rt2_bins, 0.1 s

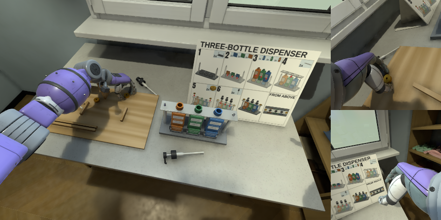R 408 -449 243, 45 45 -78, 71 -70 0, 31, tips 15 15 124, 15 78 125, 6 43 74, -10 40 66. L 622 213 26, 0 0 -100, -76 65 0, 35, tips 15 -22 124, 24 -72 125, 6 -72 125, -10 -40 66. Base. Head 3 54. Camera 148 4 572, 58 3 -81, 5 -100 0

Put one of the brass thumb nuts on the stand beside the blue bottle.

0 128 128 128 128 128 128 175 128 128 128 128 128 128 128 128 128 128 128 128 128 128 128 128 128 128 161 128 128 128 128 128 128 128 128 128 128 128 128 128 128 128 128 128
